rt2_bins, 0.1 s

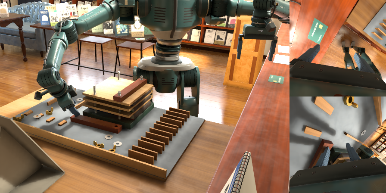R 404 -429 58, -50 29 -82, -85 -33 40, 52. L 390 286 264, 0 0 -100, -20 -98 0, 110. Base. Camera 1495 -231 603, -91 7 -42, 7 100 2

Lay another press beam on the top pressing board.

0 131 126 128 128 128 128 134 128 128 128 128 128 128 0 128 128 128
